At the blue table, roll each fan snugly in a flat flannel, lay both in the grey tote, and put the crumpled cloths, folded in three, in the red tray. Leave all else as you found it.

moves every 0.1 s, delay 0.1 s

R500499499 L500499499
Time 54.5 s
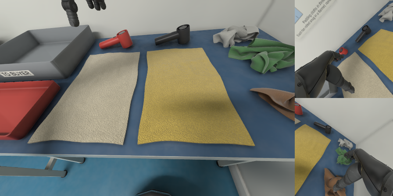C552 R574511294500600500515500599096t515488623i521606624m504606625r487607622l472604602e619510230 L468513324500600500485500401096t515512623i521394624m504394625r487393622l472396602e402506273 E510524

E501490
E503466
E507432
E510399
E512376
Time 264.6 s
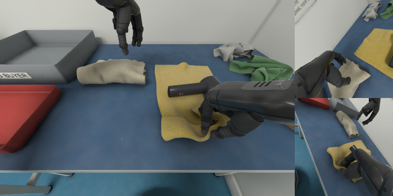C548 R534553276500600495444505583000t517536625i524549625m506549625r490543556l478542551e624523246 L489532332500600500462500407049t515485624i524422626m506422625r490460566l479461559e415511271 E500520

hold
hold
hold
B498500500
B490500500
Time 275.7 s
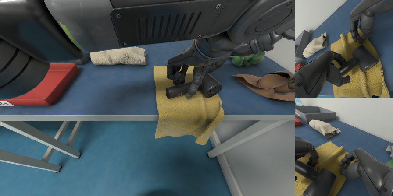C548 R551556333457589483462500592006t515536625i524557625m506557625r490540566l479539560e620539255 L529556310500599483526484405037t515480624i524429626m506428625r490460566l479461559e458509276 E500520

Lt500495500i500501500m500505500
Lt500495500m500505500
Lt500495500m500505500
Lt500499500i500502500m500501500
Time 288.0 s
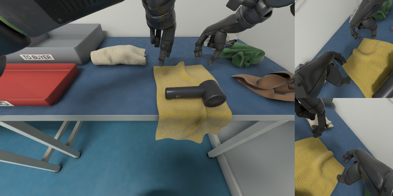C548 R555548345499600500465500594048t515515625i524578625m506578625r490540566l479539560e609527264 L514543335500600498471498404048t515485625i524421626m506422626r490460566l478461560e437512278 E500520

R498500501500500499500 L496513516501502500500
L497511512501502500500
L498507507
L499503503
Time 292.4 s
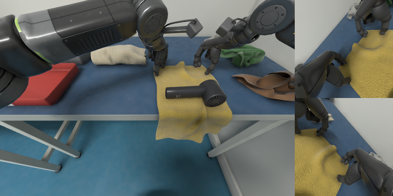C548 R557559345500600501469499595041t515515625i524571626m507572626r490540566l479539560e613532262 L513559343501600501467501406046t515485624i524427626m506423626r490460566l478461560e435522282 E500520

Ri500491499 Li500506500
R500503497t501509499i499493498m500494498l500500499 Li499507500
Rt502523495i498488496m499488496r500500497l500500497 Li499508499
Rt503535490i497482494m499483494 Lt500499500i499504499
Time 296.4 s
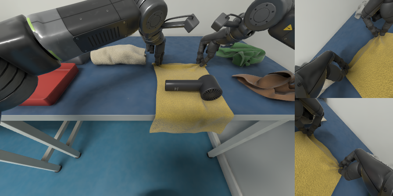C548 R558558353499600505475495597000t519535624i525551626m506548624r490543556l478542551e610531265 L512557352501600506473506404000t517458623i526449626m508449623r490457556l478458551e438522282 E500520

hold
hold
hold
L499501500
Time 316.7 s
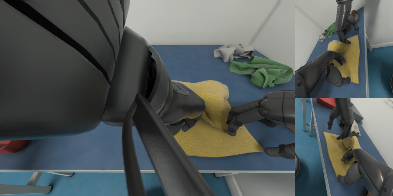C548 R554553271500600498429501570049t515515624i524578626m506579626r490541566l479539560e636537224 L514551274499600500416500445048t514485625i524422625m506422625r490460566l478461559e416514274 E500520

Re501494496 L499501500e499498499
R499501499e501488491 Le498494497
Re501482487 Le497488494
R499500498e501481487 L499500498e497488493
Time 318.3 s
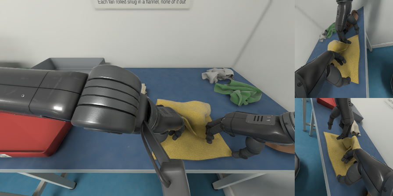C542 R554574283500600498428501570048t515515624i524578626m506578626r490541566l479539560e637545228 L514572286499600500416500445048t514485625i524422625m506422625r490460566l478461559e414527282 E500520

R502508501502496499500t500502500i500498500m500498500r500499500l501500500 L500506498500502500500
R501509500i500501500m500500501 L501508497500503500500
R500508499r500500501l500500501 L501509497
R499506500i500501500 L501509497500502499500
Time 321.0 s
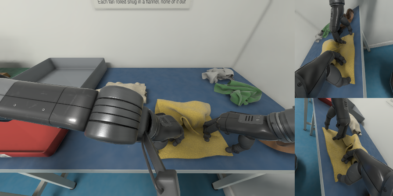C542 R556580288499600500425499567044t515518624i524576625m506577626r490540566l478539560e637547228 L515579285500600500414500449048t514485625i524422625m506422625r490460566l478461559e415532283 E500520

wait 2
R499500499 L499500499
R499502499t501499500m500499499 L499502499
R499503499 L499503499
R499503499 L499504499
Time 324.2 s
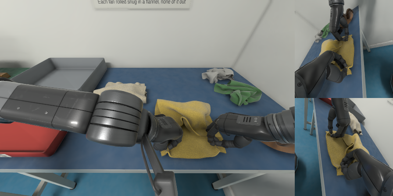C542 R556581288500600500425500567000t517549617i522557623m506552620r490540561l479539555e637547228 L515581285501600500413501450001t516455618i523440623m506439621r490460563l479460556e414533284 E500520

Rt502514493i498484494m500493498r500501497l500501498 L499503499t503485493i499515495m500508498r500500497l500500498
R501503499t502515493i498484494m500493498 Lt503485494i498516495m500506499l500500498
Rt501514493i498484494m499492497l500501499 Lt503487494i498516494m500506498r500499497l500499498
Rt501515493r500501499l500501499 Lt503487494i497516494m499506498l500499498
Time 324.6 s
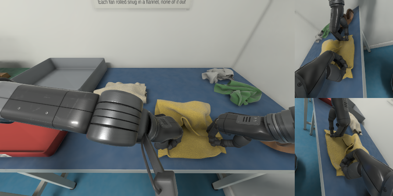C542 R556581288500600500425500567000t517551617i523554624m506550621r490541557l479540552e637547228 L515581286501600501413501450000t516449617i523443624m506445621r490460559l479460554e414533284 E500520

R500503497t502516492m499492496 L498504498t503485493i497517494m499508498r500499498l500499498
Rt502516492i494486494m500493497r499501499l500501499 Lm499507497r500499499
R499499499500500500500t498486507i497503502m501506505r500499509l501498508 L499499499500500500500t503486493i497516494m500508497r500499499l500499499
Rt497489507m500503505 Lt503484492i497516493m500509496r500499499
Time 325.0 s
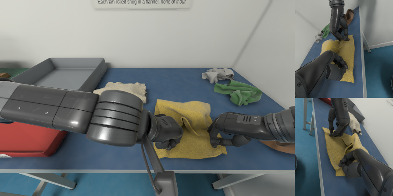C542 R556581288500600500426500567000t518553618i527551624m506547620r490542557l478541551e637547228 L515581286501600501413502450000t515448618i523446624m505446622r490459557l478459551e414533284 E500520

Ri497503501m500501504r500499508 Li497517493r499499499
Rt498494504m500500503l500500502 Lr499499499
Rt499496503m500500502 Lt504483490i498518492
Lm501509495r500499500
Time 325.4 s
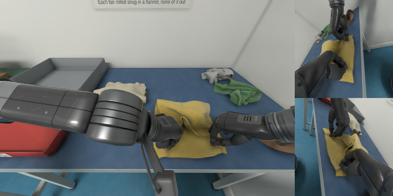C542 R556580289499600500426499567000t516550622i524554626m506546624r490540566l479539559e637548229 L515580286502600501414502450000t514448619i521446625m505447622r490458556l478458551e414533284 E500520

R500498500t498497502 L499498499t500511505i501501500m502497503r501502510l501503509
R499495501t500504497i498493497m500496497r500500499l500500499 L499494500t499510506i498500502m501499503
R499492501t501516490i496485494m499490493r500500497l500500498 L500491500m500500503r500502508
R499491501t503526483i495480491m498485490l501500497 L500491501t500506504i499504499m500503501
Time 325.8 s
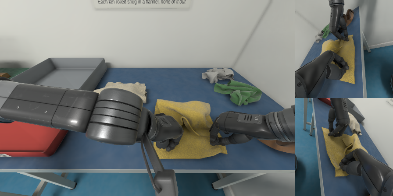C542 R556580289499600500426500567000t517551623i525556626m506546625r490540566l479539559e637547229 L515580286501600500413501450000t515450620i525450625m506445624r490460563l479461558e414533284 E500520

R499490501t502525485r500500497 L499491500t500504503m500505500
R499491501t503524486r500500497l501501497 L499491501t500503503m500506500
R499493501i499479491m499492495r500500497 L499493501t500501501m500506499
Rm500496497r500500497l500500498 Lt500505500i498499500m500502498
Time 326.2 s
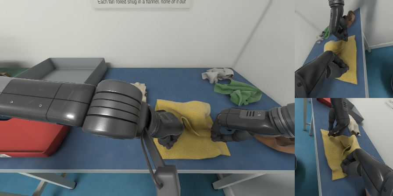C542 R556576289499600500426499567000t514552621i519557626m505539620r490540562l479539556e636546230 L515577286501600501414501450000t515452624i525451625m506448627r490460566l479461560e414531283 E500520

Rt504521488i498481492m500498497r500501497l500500498 Lt500505500i499498500m500500498
Rt502512494i496491496m500500499 Lt501506500
Rt503514492i497491495m500498498r500501497l500501498 Lt501503500i500499500m499502499
Rt503508495i501492497m500502501l500501498 Lt501502500i501499500m499502499r500500499l500500499
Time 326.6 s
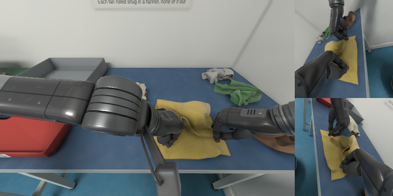C542 R556576289499600500426500567000t513556619i521550624m505540619r490541559l479540553e636546230 L515576287501600501414501450000t514453623i524451625m506448626r490460566l479461560e414531283 E500520

Rt500500498i500497500m500505502r500501497l500501498 Lt501501500r500499498l500500498
Rt499491502i501502502m500508504l500501498 Lt501501500r500500497l501500497
Rt499490503i500502502m500509504r499502499l500501499 Lr500500497
Rt498491503i500502501r499501502l500500501 Lt500502500r500500497l500499498
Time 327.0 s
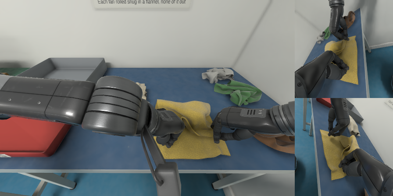C542 R556576289499600500426499567000t515555619i525550625m505541619r490542556l478541551e636546230 L515576287501600501414501450000t514453622i525452625m505449626r490460564l479461558e414531283 E500520

Rr500500503l501499503 L499499499i501498501r500499498
Ri501501500m499509505r500499503l501499503 Lm499500500l500499499
Rt498492502r500499503
Rt497491502i501503500m498510506l500500501 Lt500503501i502497501
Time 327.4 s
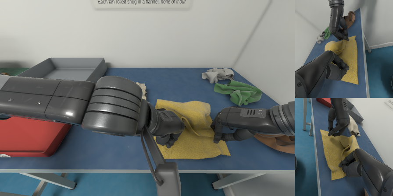C542 R556576289499600500426500567000t515554619i525551626m505541618r490542558l479541553e636546230 L515576287501600501414501450000t514453621i525451625m505449626r490459561l478460556e414531283 E500520

R499500498t497483503i503510502m498516507r500500502l500500502 L500500498t499513502i504489503m500491502r500500501l500500501
Rt497469504i504522503m499530508r500500502l500500503 L501501498t499529503i503474503m501475503r500500502l500500502
R499501497t496462503i503527503m498537507l500500503 L502501497t499536501i500468500m501467500
Rt496468502i501523502m498526503r500500502l500500503 L502501497500500501500t501527500i498474499r500500502l500500502
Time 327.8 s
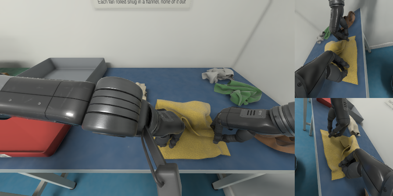C542 R556576289500600500426500567000t516545620i527556627m504550622r490541561l478540555e636546230 L515576286501600501414501450011t514466623i528440628m504439628r490459562l478460556e415531283 E500520

R499500497t499485500i499514500m501513500r500500502 L502501497i498484498r500500502
R499500497t501495501i499510499r500500502 L501501497t501504500i498495498r500500502
R498500497i498507498r500500502 L500501498m501500499r500500502l500501501
R498500497t501501501i499507498m501501500r500500502l500499501 Li498501499
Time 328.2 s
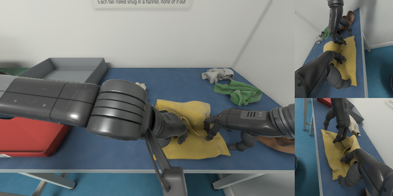C542 R556577288499600500426499567048t512514622i526575630m504579625r490541563l478540558e636547229 L516577286500600501414501450063t514492623i526414627m505414626r490459565l478460558e416531284 E500520

Rt501501501i499505498m501500500 Li499500499r500501501
R499500497500500499500t501501501i499500498m501499500r500499501 Ll501500501
Rt501501501i499498498r500499501l501499501 Lt500499501m500501500
R498500497 Li499500500
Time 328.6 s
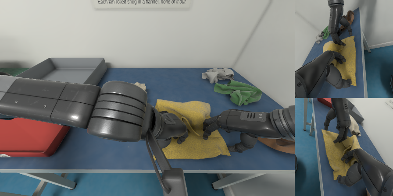C542 R555577288500600500426500567051t513514623i525581627m505579625r490541565l478539559e637547229 L516577285500600500414501450062t515492624i524415626m506415625r490460566l478461559e416531284 E500520

Rt502501501i499499499m501499500
hold
Rt501500500m501500500
hold
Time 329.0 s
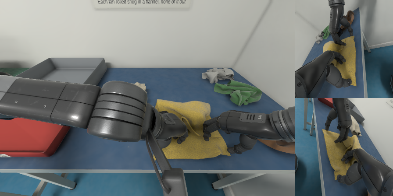C542 R555577287500600500426500567048t515515624i524578626m506578625r490540566l479539560e636547229 L516577285500600500414501450060t515491625i523415626m506416625r490460566l479461560e416531284 E500520

L499501499
L499503499
L499504499
L500504500
hold
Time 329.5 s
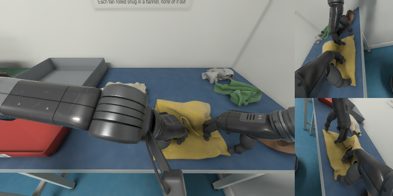C542 R555577287500600500426500567048t515515624i524578626m506578625r490540566l479539560e636547229 L516579285500600500414501450060t515491625i523415626m506416625r490460566l479461560e416532284 E500520

hold
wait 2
L499501499
L499503499
L499504499
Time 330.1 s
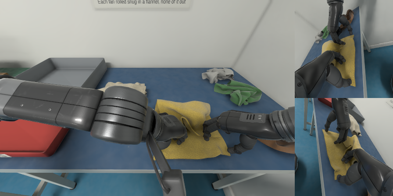C542 R555577287500600500426500567048t515515624i524578626m506578625r490540566l479539560e636547229 L517580286500600500414501450060t515491625i523415626m506416625r490460566l479461560e416532284 E500520

L499504499
L499505499t501500500
L499504499m501499500
hold
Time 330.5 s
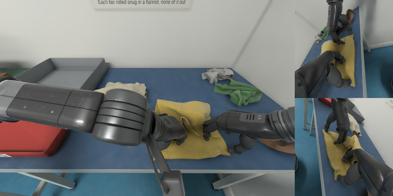C542 R555577287500600500426500567048t515515624i524578626m506578625r490540566l479539560e637547230 L517580286501600501414501450060t514491624i523416626m506416625r490460566l479461560e416533285 E500520

Li501500500
hold
Lt501499500
L499503498
hold
Li500501500
Lt501494500i500506500m500506501
Lt500488500i500512500m500511500
Lm500512500
L498503498t501500500i500512500m500500499
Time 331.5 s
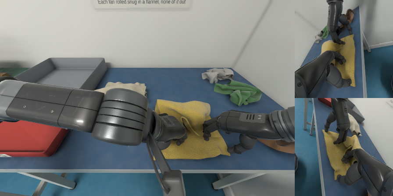C542 R555577287500600500426500567048t515515624i524578626m506578625r490540566l479539560e637547229 L517580286501600501414501450057t515490624i524419626m506418626r490460566l479461560e417533285 E500520

Lt501491499i499504499m500504499l500500499
Lt502477496i498510498m499510497r500500497l500500497
Lt503464491i498516496m499517496
Lt504465490i498518496m499517495r500500497
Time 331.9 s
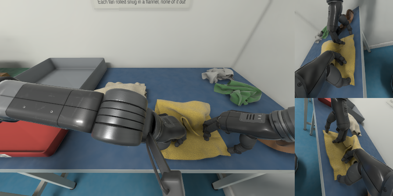C542 R555577287500600500426500567048t515515624i524578626m506578625r490540566l479539560e636547229 L517580286501600501414501450044t514483624i524425625m506424625r490460565l479461559e416533285 E500520

Lt503476491i499518495m500514496r500500497l501499498
L498502498t501490496i499515496m500510498r500500497l501499498
L498502498t500496500i499510498m500506500r500500497l501499498
L498503498t499501502i499507499m500503501r500500497l500500498
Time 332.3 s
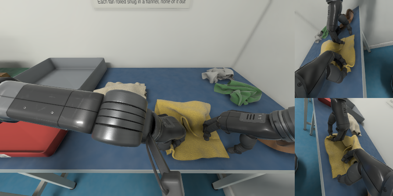C542 R555577287500600500426500567048t515515624i524578626m506578625r490540566l479539560e636547229 L517581286501600501414501450001t517455617i523437623m506439621r490460561l479460556e416533284 E500520

Lt499504503i500506500m500502501l500500498
L498504498499500501500t499506503r500499497l500500498
Lt499506503i500505500m500501501l500500498
Lt499506502i500504500l500499499
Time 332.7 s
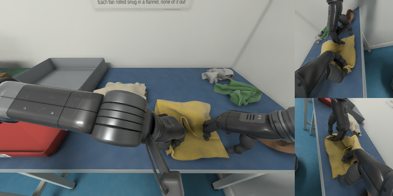C542 R555577287500600500426500567048t515515624i524578626m506578625r490540566l479539560e636547229 L517581286501600501414502450004t517459621i523439625m506441623r491460558l479459553e416533285 E500520

Lt499505502i500503500m500499501r499498500
Lr499499502l500500501
Lt499504501r500500503l500501503
Li500502500r500501503
Lt500504501r500501503l501501503
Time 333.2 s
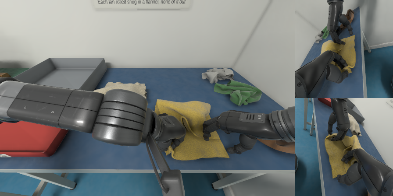C542 R555577287500600500426500567048t515515624i524578626m506578625r490540566l479539560e636547229 L517580286502600501414502449009t516464623i523439625m506441624r490459559l478459553e416534285 E500520

Lt500500501i500504499m500500501r500500503
L497504497t501489497i499509498m500505499r500500501
L497503498t503477491i498515495m500511496r500499499l500500499
Lt504471486i497519493m499515493r500500497l500500498
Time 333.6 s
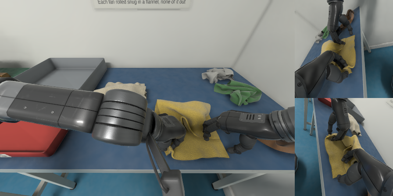C542 R555577287500600500426500567048t515515624i524578626m506578625r490540566l479539560e636547229 L517580286502600501414502449008t515464623i523440625m506442624r490459562l479460556e416533285 E500520

L497502497i497519492
L497502497m499514493r500499497l501499498
Lt503476488r500499497l500499498
Li497518493l500499498
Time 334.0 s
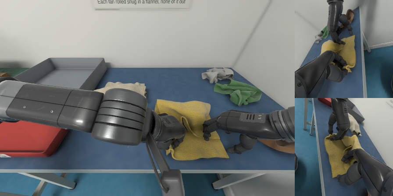C542 R555577287500600500426500567048t515515624i524578626m506578625r490540566l479539560e636547229 L517580286501600500414501450000t516458621i524442625m504444623r490459559l479460554e416533284 E500520

Lt503476488i496519493r500499498l500499498
Lm502514493
L498503497t503475487i496519492l500499499
Li498520492m500514493r499499499
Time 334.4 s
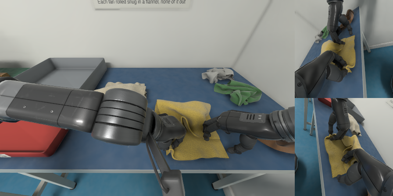C542 R555577287500600500426500567048t515515624i524578626m506578625r490540566l479539560e636547229 L517580286501600500414501450000t516458622i522442626m505445623r490458557l479459551e416533285 E500520

Lt501474487
hold
Lt499472486m495515492
hold
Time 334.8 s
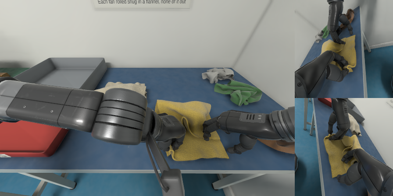C542 R555577287500600500426500567048t515515624i524578626m506578625r490540566l479539560e637547229 L517580286501600500414501449000t521459622i530445625m509445624r490457556l478458551e416533284 E500520

Ri500501500
R498499498500499500500t500496500i500504500m500504500 L499502497
R495499495500498500500 L499501497500500501500
R492499493500498500500 L499500497500498501500
R490499491500498500500 L500500497500496500500
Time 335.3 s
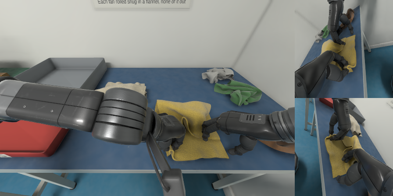C542 R554577286500600500425500566055t515512624i524581626m507582625r490540566l479539560e636547229 L517580286500600501414501449000t520459622i530445625m509445624r490457556l478458551e416533284 E500520

R490499491500498500500 L500500497499494500500
R492500492500498500500 L500500498500493500500
R495502495 L501499498500490501500m496516492
R497505497 L502497498500487501500
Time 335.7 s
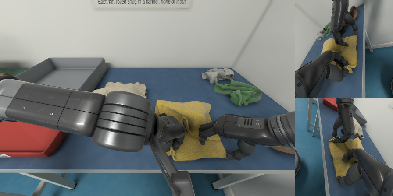C542 R551578283500600500423500564056t515512624i524582626m507582625r490540566l479539560e636546231 L517580286500600500419501442000t520459622i530445625m509445624r490457556l478458551e418532285 E500520

R499506501 L502496499500486501500
R500503506 L501496499500487500500
R500500510 L500496500500490500500
R499499510 L500497499500493500500
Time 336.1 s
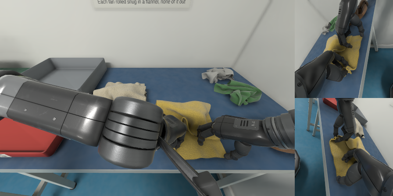C542 R551579285500600500423500564056t515511624i524582626m507582625r490540566l479539560e636547231 L518579286500600500430500429000t516458622i529447625m502447624r490457556l478458551e422529285 E500520

R500499506
R500499499
hold
R499499497
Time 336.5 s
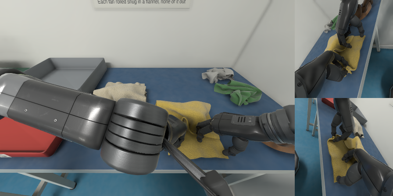C542 R551580287500600500423500564056t515511624i524582626m507582625r490540566l479539560e636547232 L518579286499600500433500426000t516458622i529447625m502447624r490457556l478458551e424528285 E500520

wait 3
R499500499
R499502499
R499504499
R499504499
